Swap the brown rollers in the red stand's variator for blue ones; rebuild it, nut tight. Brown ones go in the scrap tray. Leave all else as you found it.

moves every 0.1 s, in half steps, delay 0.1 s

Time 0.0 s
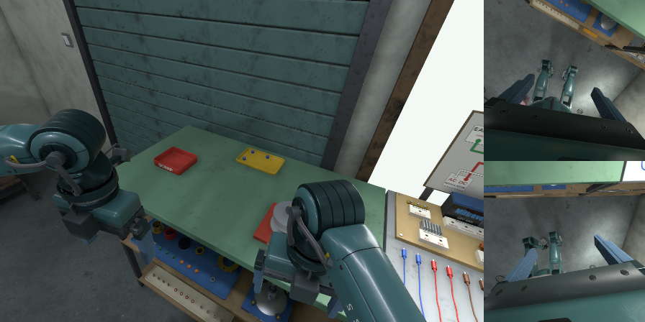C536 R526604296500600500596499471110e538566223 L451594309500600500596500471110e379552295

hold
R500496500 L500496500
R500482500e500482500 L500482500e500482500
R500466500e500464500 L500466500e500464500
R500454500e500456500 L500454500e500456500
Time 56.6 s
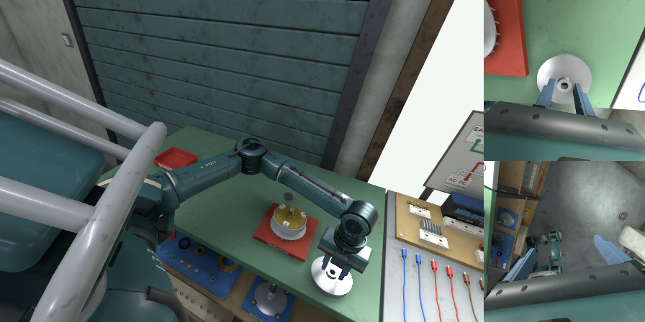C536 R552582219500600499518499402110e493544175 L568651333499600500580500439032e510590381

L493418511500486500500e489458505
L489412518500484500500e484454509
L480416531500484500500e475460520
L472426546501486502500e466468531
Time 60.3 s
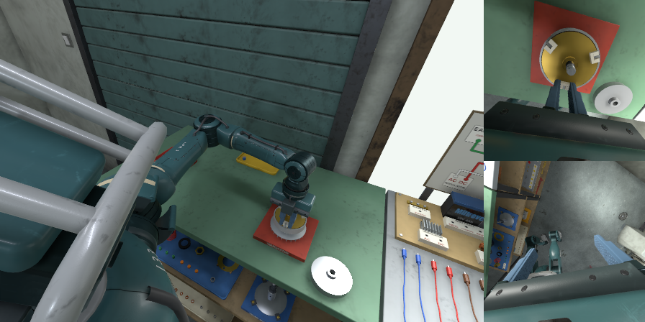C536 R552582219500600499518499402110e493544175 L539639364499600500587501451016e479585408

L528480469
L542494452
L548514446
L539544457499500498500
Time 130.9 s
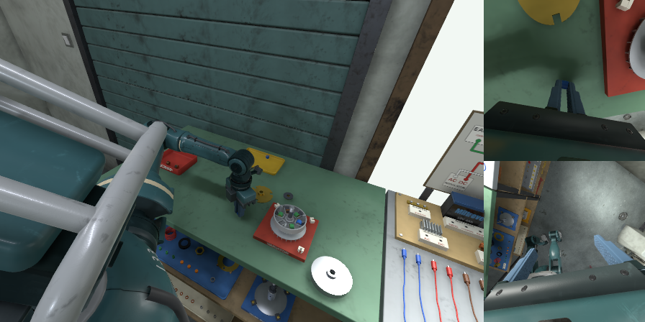C536 R552582219500600499518499402110e493544175 L504653386500600500554500416012e435596415

L506430498
L513418494500502500500
L527412486
L544416478
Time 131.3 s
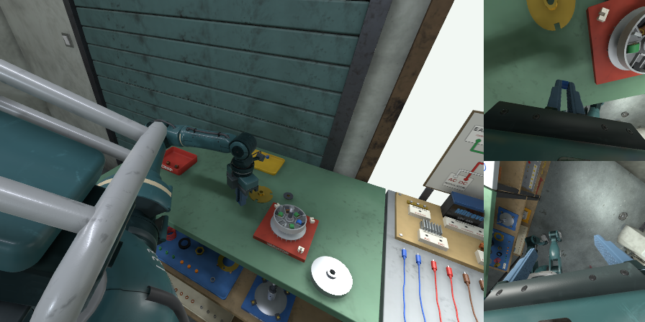C536 R552582219500600499518499402110e493544175 L506638385500600500553500415012e438596415

Re498500501 L565444468499502502500e600496499
L585474458
L595490455500502500500
L593502455
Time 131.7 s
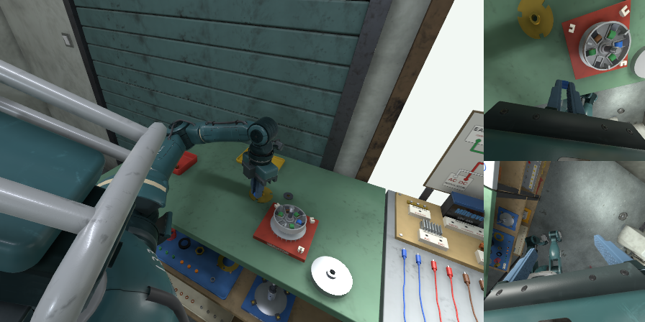C536 R552582219500600499518499402110e493544175 L519625378499600499552500415012e459595415

L580522459
L564544468502502499500
L535552485
L511548497
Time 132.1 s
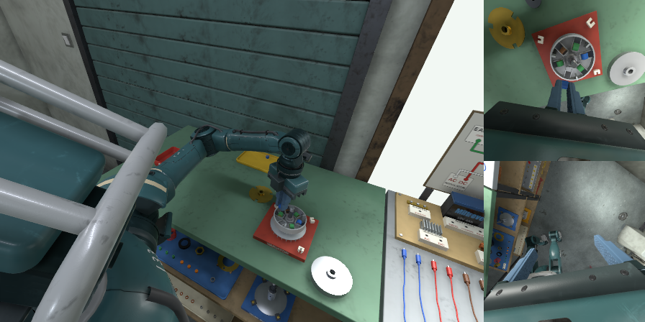C536 R552582219500600499518499402110e493544175 L536629369498600500551501414012e477597409

L500530500
L498512501
hold
hold
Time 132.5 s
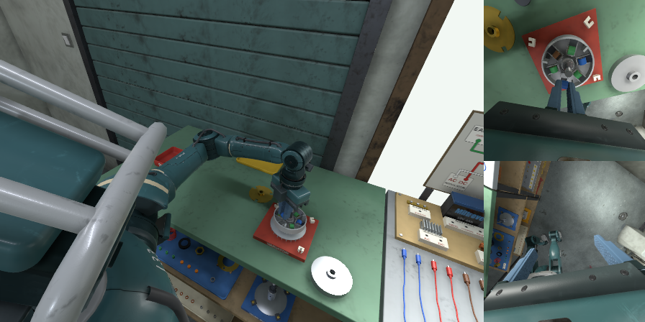C536 R552582219500600499518499402110e493544175 L538636369499600500551501414012e478600409

L500514500498500499500
L499526498
L499528498
L500522500
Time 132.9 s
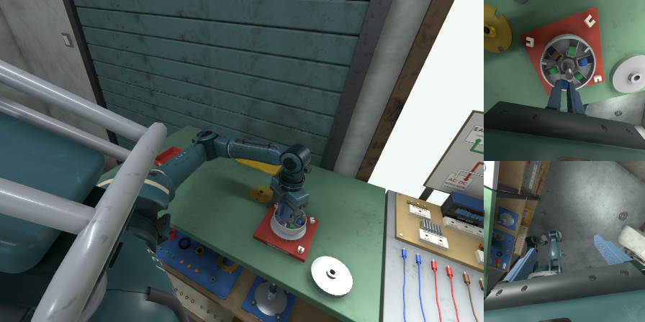C536 R552582219500600499518499402110e493544175 L538639368499600499551499414012e477601409

L500520500
L500520500
L500512500
hold
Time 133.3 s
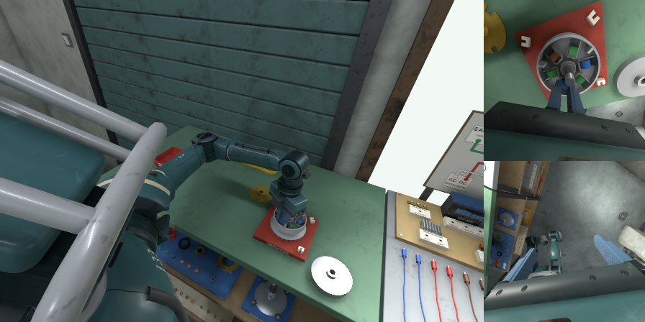C536 R552582219500600499518499402110e493544175 L538643368499600499551499414012e476602410

hold
L500502500500500500510
L499502502500500500504
hold
hold
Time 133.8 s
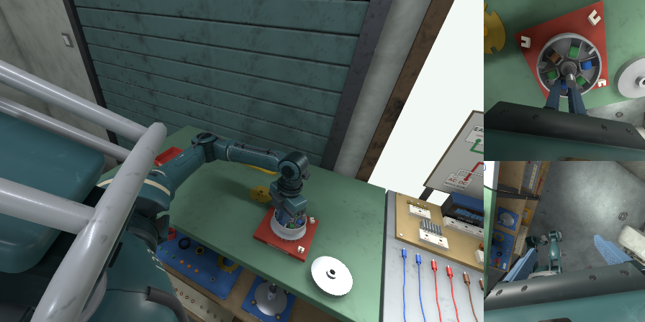C536 R552582219500600499518499402110e493544175 L538644369500600499551499414016e476602410

hold
hold
L500492500
L500482500
L502464499
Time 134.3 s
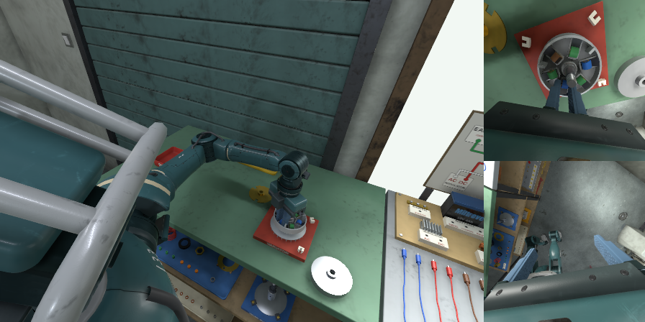C536 R552582219500600499518499402110e493544175 L537643369499600499551499414016e476602410

L502444499e511474497
L500442500500494500500
L501460502500482500500
L503474503500472500500
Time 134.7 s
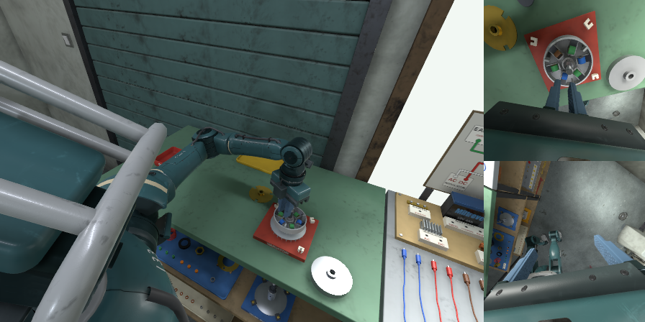C536 R552582219500600499518499402110e493544175 L538632369500600499554499416016e477598409

L504478507501466502500
L508482512500464500500
L512490517500466500500
L513496521500466500500
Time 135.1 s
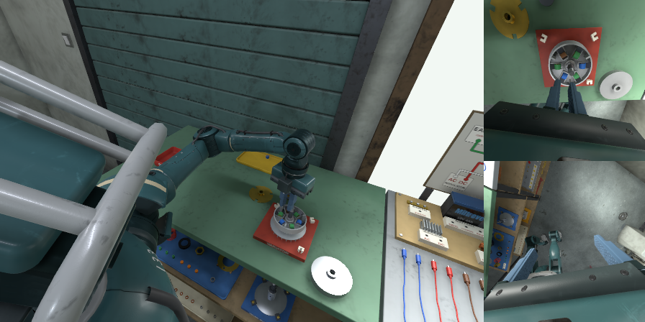C536 R552582219500600499518499402110e493544175 L539628371500600499574500432016e478597409

L513498521500466500500
L515498521500464500500
L515500521500464500500
L515504521500466500500
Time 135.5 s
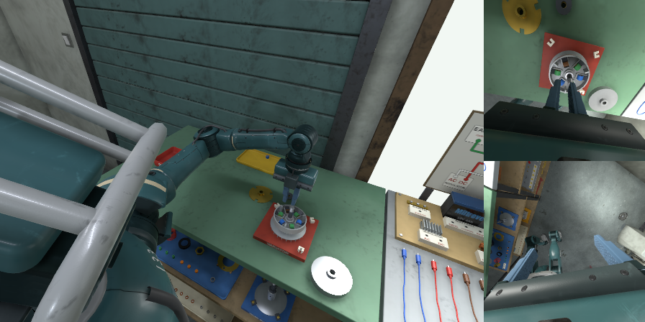C536 R552582219500600499518499402110e493544175 L542627375500600499589500454016e479596409

L513506521500466500500
L512512517500464500500
L508518512500464500500
L504522507500466500500
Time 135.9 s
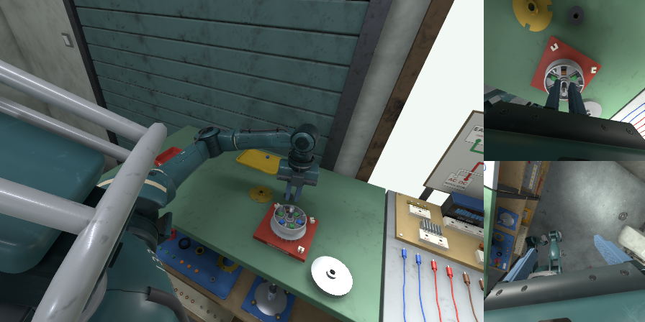C536 R552582219500600499518499402110e493544175 L545629379500600499598500480016e479597408

L501524504500466500500e495500504
L501534502500474500500
L501548502
L500548500500498500500
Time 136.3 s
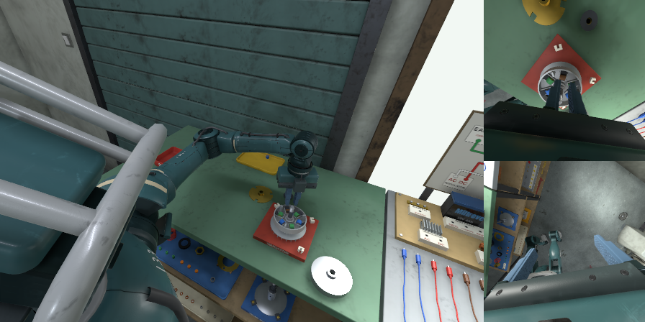C536 R552582219500600499518499402110e493544175 L545636380500600499600500501016e478598409

hold
hold
hold
L500500500
